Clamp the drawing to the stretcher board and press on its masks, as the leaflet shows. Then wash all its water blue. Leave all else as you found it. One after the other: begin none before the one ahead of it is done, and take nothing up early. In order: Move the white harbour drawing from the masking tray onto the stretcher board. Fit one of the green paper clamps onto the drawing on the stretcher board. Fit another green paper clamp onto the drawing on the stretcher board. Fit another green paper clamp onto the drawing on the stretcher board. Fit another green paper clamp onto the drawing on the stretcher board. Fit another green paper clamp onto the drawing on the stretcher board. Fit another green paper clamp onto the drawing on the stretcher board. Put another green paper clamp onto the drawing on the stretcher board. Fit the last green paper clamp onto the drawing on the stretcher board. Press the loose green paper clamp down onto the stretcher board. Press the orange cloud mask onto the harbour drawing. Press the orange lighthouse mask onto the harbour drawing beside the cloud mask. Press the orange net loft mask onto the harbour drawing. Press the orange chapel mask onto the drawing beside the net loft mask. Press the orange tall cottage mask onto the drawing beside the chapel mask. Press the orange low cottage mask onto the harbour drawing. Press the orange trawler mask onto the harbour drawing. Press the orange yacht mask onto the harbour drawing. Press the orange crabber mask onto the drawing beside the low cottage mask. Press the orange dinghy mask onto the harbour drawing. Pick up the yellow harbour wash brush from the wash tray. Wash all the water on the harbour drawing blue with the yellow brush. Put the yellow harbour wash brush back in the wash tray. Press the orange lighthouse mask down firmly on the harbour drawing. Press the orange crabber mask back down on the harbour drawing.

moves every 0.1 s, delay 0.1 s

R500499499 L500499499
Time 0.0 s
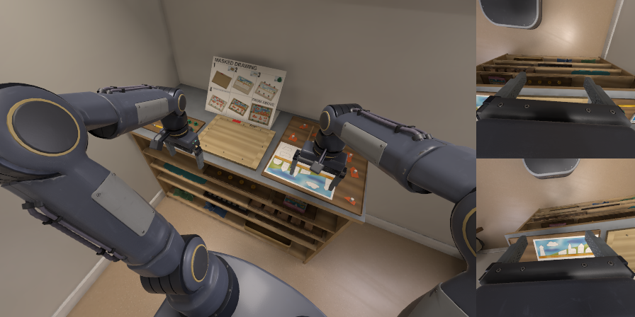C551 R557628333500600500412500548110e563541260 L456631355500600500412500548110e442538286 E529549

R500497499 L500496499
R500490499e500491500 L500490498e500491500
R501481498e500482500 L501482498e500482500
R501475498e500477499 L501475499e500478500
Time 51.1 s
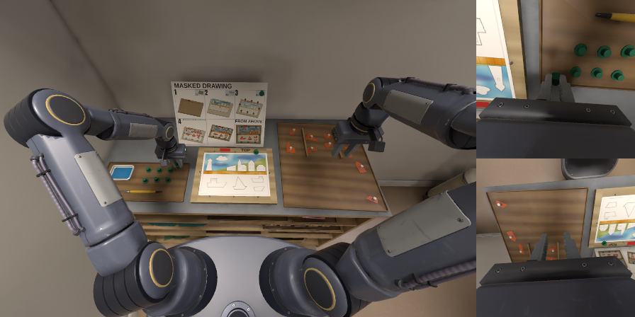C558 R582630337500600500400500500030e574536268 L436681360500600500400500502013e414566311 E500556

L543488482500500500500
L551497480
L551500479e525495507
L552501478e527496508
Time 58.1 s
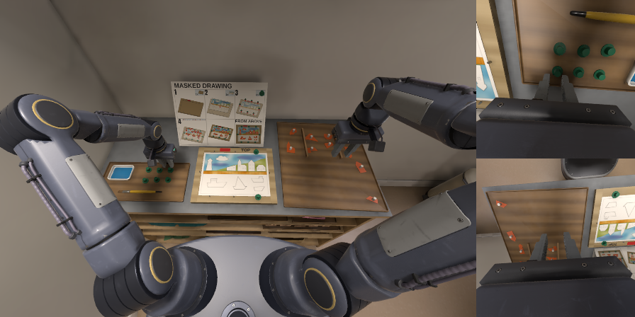C558 R582630337500600500400500500030e574536268 L423683360500600500400500502021e409567308 E500556

hold
hold
L501501499
L501510499
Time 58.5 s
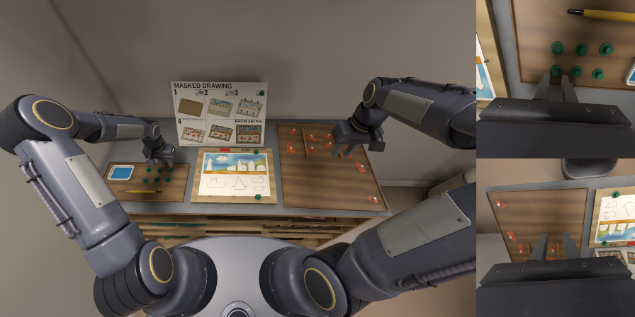C558 R582630337500600500400500500030e574536268 L423683361500600500400500502021e409567309 E500556

L500520499
L500522499e496516510
L500517499
L500509499
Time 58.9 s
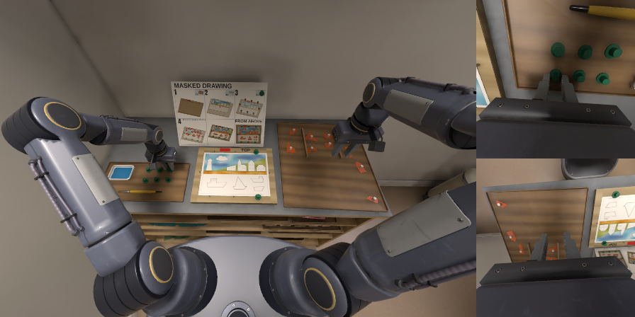C558 R582630337500600500400500500030e574536268 L423690360500600500400500502021e408572312 E500556

hold
hold
L500499499501500500478
hold
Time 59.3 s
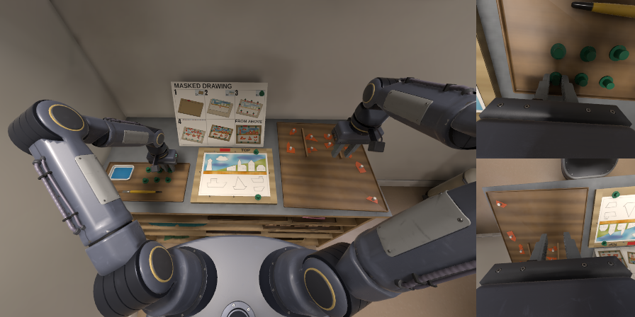C558 R582630337500600500400500500030e574536268 L423693360500600500400500502021e408573313 E500556

L500499500500500500500
hold
hold
hold
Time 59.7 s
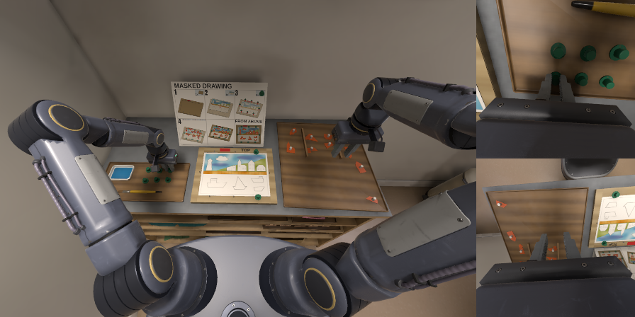C558 R582630337500600500400500500030e574536268 L423693361500600500400500502014e408573313 E500556

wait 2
L500486499
L501473499
L505463501
L512464504
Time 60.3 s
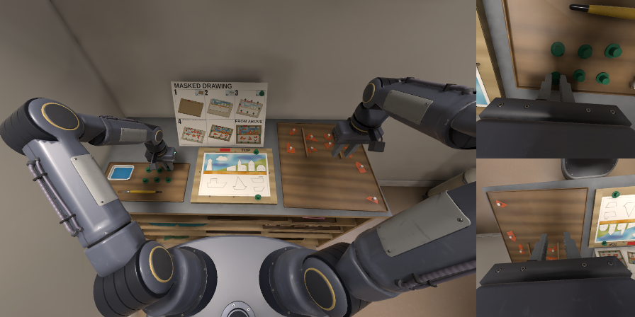C558 R582630337500600500400500500030e574536268 L423686361500600500400500502014e409568309 E500556

L527473512
L539487519
L546497522
L547500522
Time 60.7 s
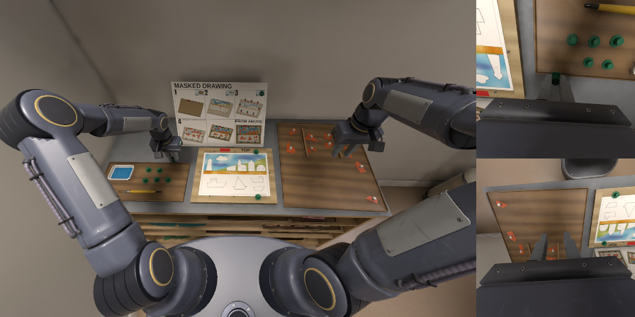C558 R582630337500600500400500500030e574536268 L433676366500600500400500502014e414565310 E500556

L548501522
L548501522
L547501523e528517521
L546501522e527519519
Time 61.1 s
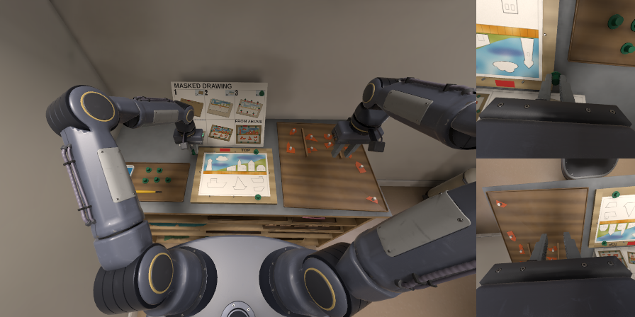C558 R582630337500600500400500500030e574536268 L454677375500600500400500502014e426570320 E500556

L541501519
L531500514
L516499507
hold
